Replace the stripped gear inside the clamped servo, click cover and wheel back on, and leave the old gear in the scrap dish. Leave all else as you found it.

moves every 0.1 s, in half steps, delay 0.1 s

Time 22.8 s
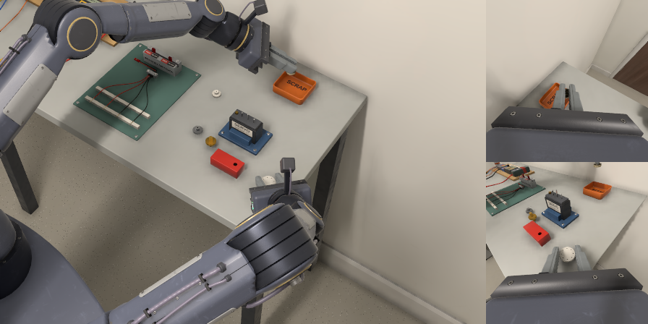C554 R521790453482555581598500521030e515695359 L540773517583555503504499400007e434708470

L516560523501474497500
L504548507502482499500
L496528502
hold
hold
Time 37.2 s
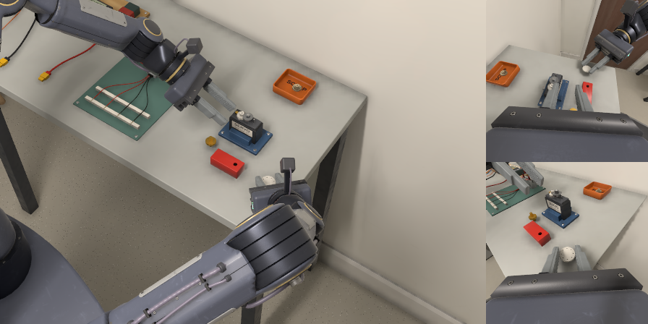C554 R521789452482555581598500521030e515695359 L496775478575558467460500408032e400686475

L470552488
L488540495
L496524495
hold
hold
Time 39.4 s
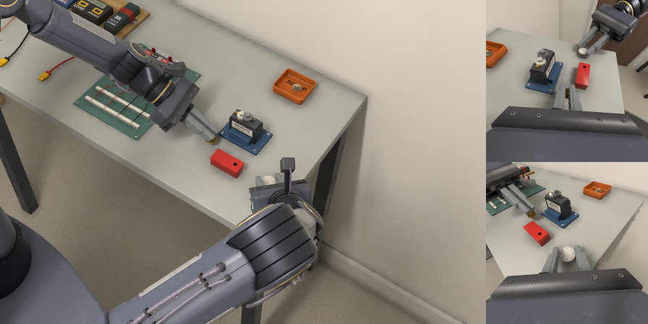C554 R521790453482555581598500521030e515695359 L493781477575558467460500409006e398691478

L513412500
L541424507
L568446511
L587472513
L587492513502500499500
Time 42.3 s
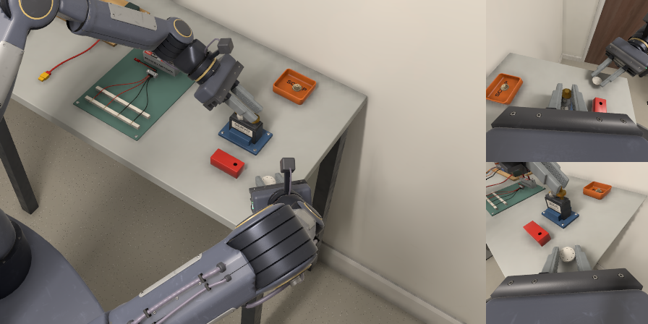C554 R521790453482555581598500521030e515695359 L516772481575558467459500409020e414692474

L490480485500504500500
L480466468500508500536
L461476439500512500500
L449500418500514500500
L451538424500514500500
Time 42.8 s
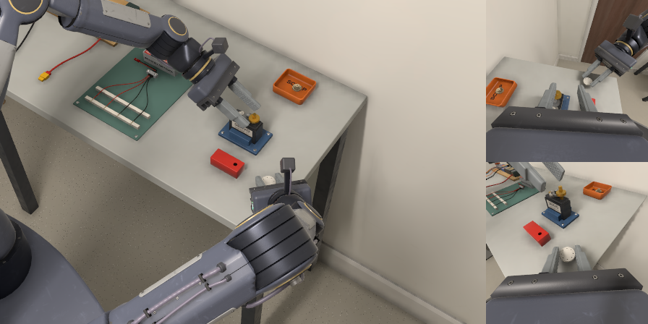C554 R521789452482555581598500521030e515695359 L509768469572558461452500412056e409686472

L464564444500514500500
L479568466500512500500
L491552487500510500500
L496528497
hold
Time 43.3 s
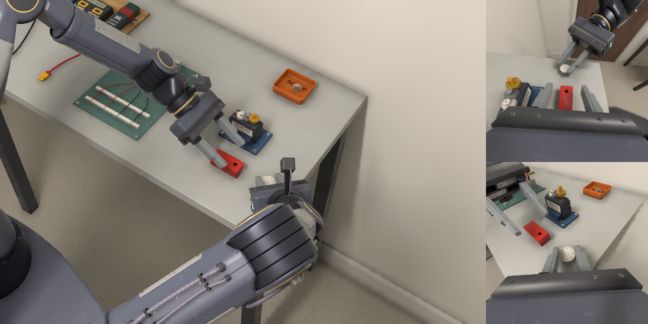C554 R521790453482555581598500521030e515695359 L504782461568558455444500417056e410693477

L499498498
hold
L499502498500500500490
L500522500
L500538500
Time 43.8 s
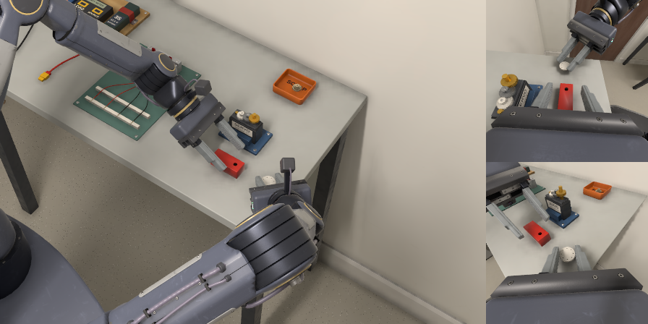C554 R521789452482555581598500521030e515695359 L504786461568558454444500417056e410695477

L499534498
L499518498
hold
hold
L497498499500500500460
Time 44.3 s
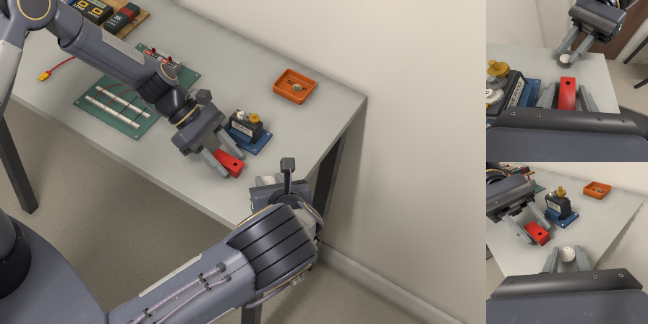C554 R521789453482555581598500521030e515695359 L504790461568558454444500417046e411699479

L497498499500500500460
L499498498500500500468
hold
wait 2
L499472498
L497442499
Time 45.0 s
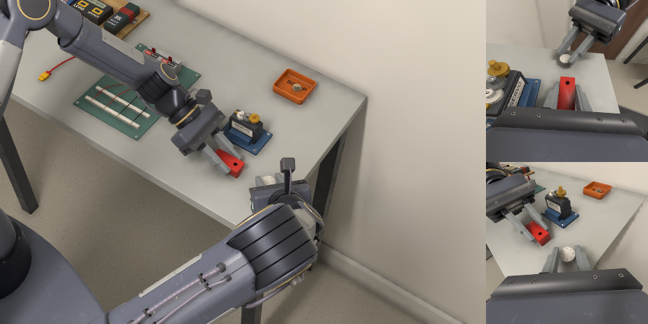C554 R521790453482555581598500521030e515695359 L504789461568558454444500417029e411697478

L499416503
L505408511
L518418536
L529440564
L538468582
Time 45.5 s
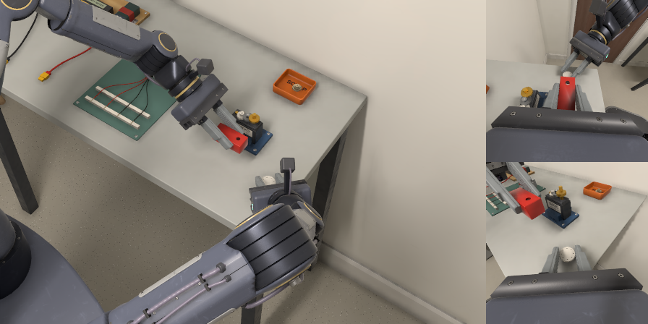C554 R521789452482555581598500521030e515695359 L507768467568558454444500417029e410686471

L538492582
L526516558
L511528526
L502520508
hold
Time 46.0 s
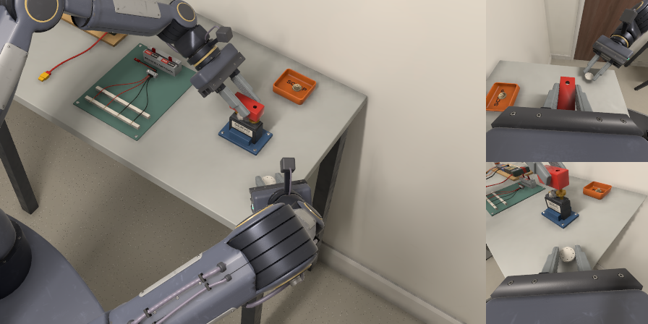C554 R521790453482555581598500521030e515695359 L513770483568558454444500417029e416695475

L499500498
hold
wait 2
L499500498
L499504498
L499508498
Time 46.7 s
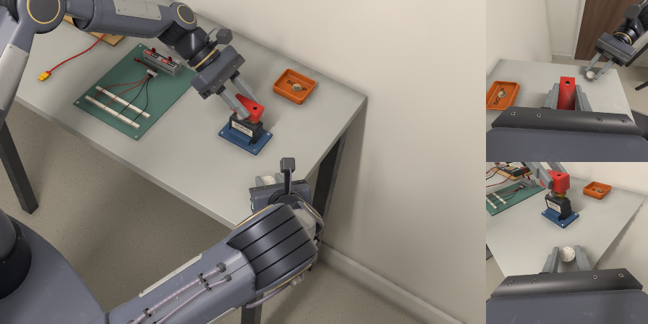C554 R521789453482555581598500521030e515695359 L514771482568558454444500417029e417695475

L497508499
L497508499
L498508496
L498508496
L499508498
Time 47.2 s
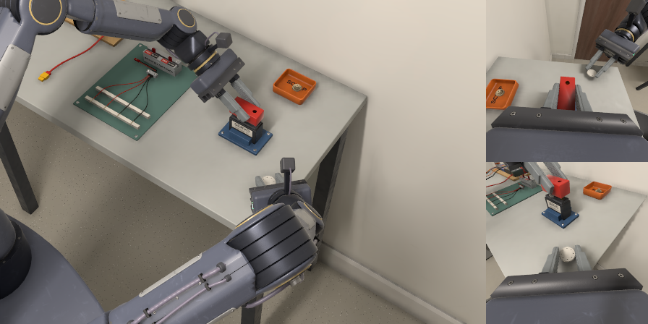C554 R521790453482555581598500521030e515695359 L513773482568558454444500417029e417697475

L499510498
L499510498
L499508498
L499508498
L499506498
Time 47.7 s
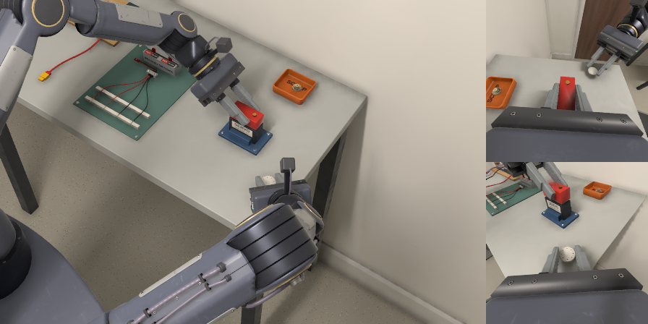C554 R521789452482555581598500521030e515695359 L513776482568558454444500417029e417698476

hold
hold
L499510498
L499518498
L499526498500500500500
L499532498
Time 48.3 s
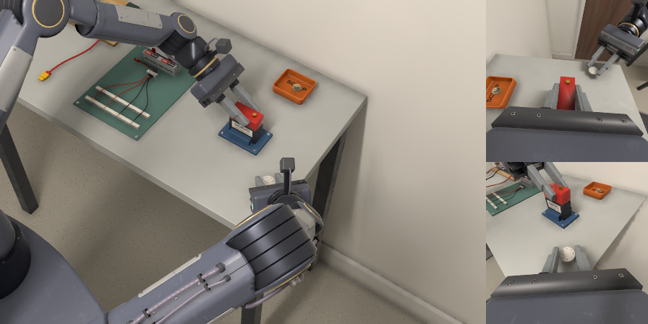C554 R521789452482555581598500521030e515695359 L513776482568557454444500417029e417699477

L499532498
L499532498
hold
hold
L499514498
L499498498
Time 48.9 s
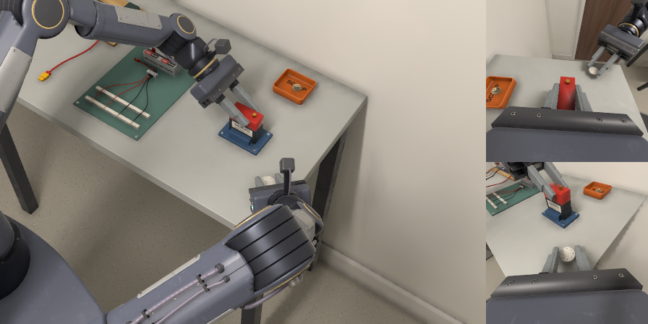C554 R521790452482555581598500521030e515695360 L513777482568557454444500417029e417700477

L499496498
L499494498
hold
hold
L499498498500500500500
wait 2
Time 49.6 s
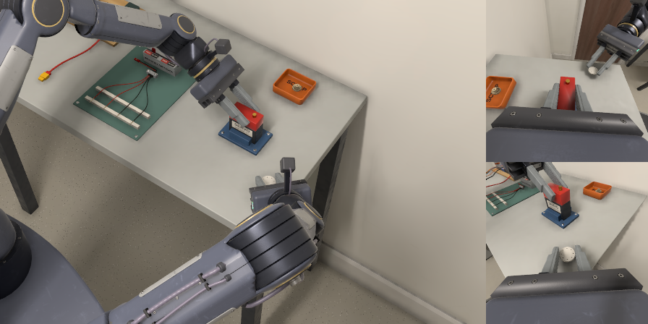C554 R521789453482555581598500521030e515695359 L513777482568557454444500417029e417699477

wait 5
L499498498500500500523
hold
hold
hold
hold
R499484498 L490484503501500502500
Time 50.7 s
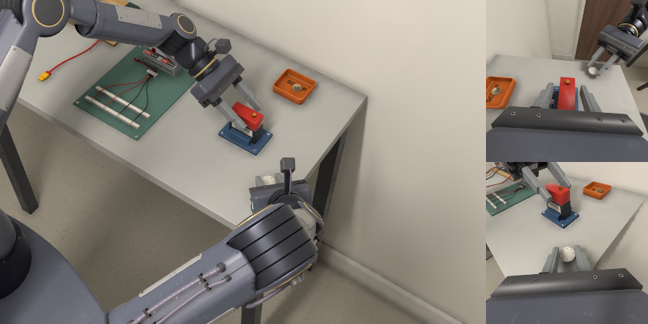C554 R521789453482555581598500521030e515695359 L514776482568557454444500417052e417699477

R499462498 L480460510
R497436499 L466440521
R496418502 L451432531
R492414520499500498500 L442428537
R486426545 L441428538
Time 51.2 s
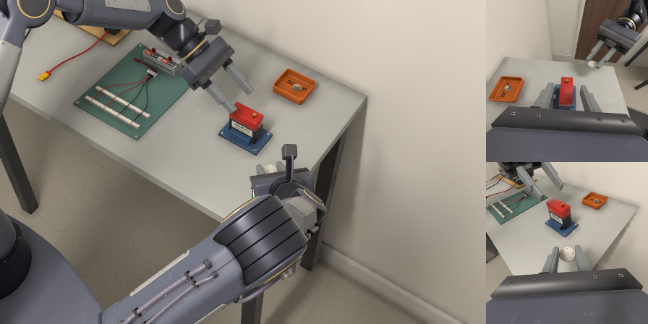C554 R521773454482555581598500521030e507683358 L503761489568557454444500417052e409689474

R482448569 L448438534
R481476583 L462456523
R480492590500500500500 L478474513
R479498588 L491490504
R482504569
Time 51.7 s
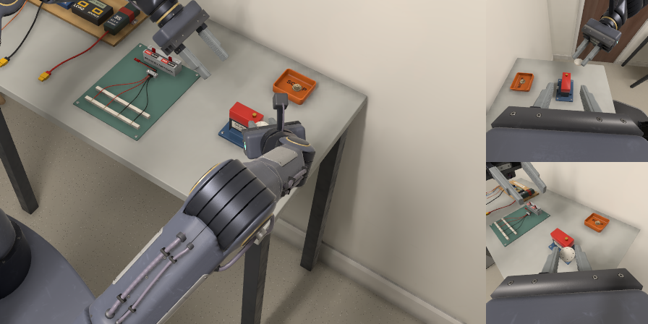C554 R515766477482556581598500522030e499685373 L495751495568557454444500417052e402685473

R489512541
R495514518
R498506505500500500500
hold
hold
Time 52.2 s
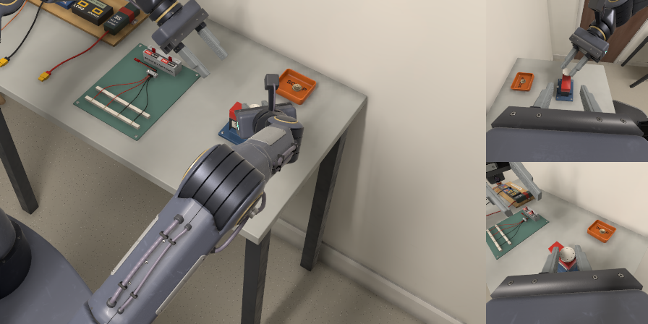C554 R514768483482556581598500522030e498688378 L495751495568557454444500417052e403685473

hold
hold
R498502496
R498506496
R501510497
R501510497
